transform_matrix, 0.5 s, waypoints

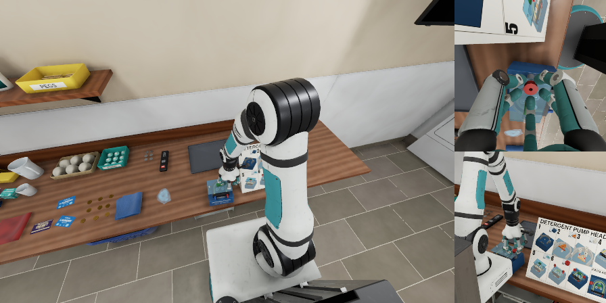R 427 72 123, 0 0 -100, -66 75 0, 33, tips 0 -25 146, 24 -8 147, 15 20 146, -14 20 146, -23 -8 147. Base. Camera 17 171 881, 63 -14 -76, -21 -98 0
matrix: -0.748 -0.664 0.003 0.427 -0.664 0.748 -0.003 0.072 -0.001 -0.004 -1.000 0.123; gripper: 0.033; thumb: 0.000 -0.025 0.146; index: 0.024 -0.008 0.147; middle: 0.015 0.020 0.146; ring: -0.014 0.020 0.146; little: -0.023 -0.008 0.147
base: 0.000 0.000 0.000

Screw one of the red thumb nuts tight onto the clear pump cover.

matrix: -0.285 -0.959 0.002 0.427 -0.959 0.285 -0.003 0.072 0.003 -0.002 -1.000 0.123; gripper: 0.022; thumb: 0.000 -0.019 0.146; index: 0.019 -0.006 0.147; middle: 0.011 0.016 0.146; ring: -0.011 0.015 0.147; little: -0.018 -0.006 0.147
